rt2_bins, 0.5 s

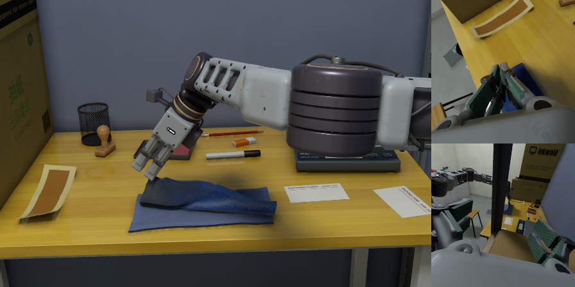R 515 20 365, -24 96 -17, 96 21 -17, 112. L 406 882 111, 16 57 -81, 97 -25 2, 3. Camera -630 744 580, 92 0 -38, -1 -100 -3

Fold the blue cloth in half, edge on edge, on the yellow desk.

0 128 128 128 128 128 128 0 102 140 114 128 128 147 255
